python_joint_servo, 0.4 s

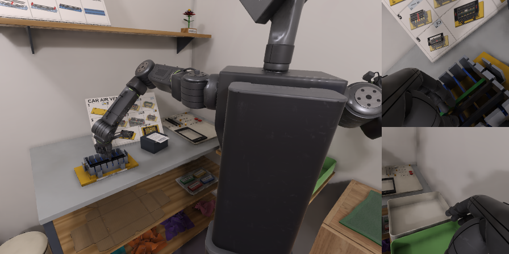R joints -40 67 65 141 106 -72 35, 324 -267 360, -11 51 -85, 98 18 -2, 81, tips 13 -10 103, 18 89 104, 3 90 105, -11 90 102, -24 88 86. L joints 98 50 127 102 -47 -62 -121, 145 643 71, 1 -7 -100, -59 -81 5, 11, tips 13 -27 105, 20 -51 106, 6 -51 106, -8 -34 55, -18 -33 50. Torso joints 787. Base. Camera -505 70 578, 89 24 -40, 28 -96 4
right.servo_j([-0.696, 1.175, 1.136, 2.453, 1.842, -1.262, 0.614])
right.gripper.move(0.081)
right.move_thumb(0.013, -0.010, 0.103)
right.move_index(0.018, 0.089, 0.104)
right.move_middle(0.003, 0.090, 0.105)
right.move_ring(-0.011, 0.090, 0.102)
right.move_little(-0.024, 0.088, 0.086)
left.servo_j([1.704, 0.879, 2.222, 1.783, -0.815, -1.082, -2.114])
left.gripper.move(0.011)
left.move_thumb(0.013, -0.027, 0.105)
left.move_index(0.020, -0.051, 0.106)
left.move_middle(0.006, -0.051, 0.106)
left.move_ring(-0.008, -0.034, 0.055)
left.move_little(-0.018, -0.033, 0.050)
torso.move(0.787)
base.move(0.000, 0.000, 0.000)

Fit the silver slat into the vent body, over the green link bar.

right.servo_j([-0.695, 1.175, 1.136, 2.454, 1.842, -1.262, 0.615])
left.servo_j([1.742, 0.800, 2.150, 1.870, -0.784, -1.074, -2.093])
left.move_thumb(0.013, -0.028, 0.105)
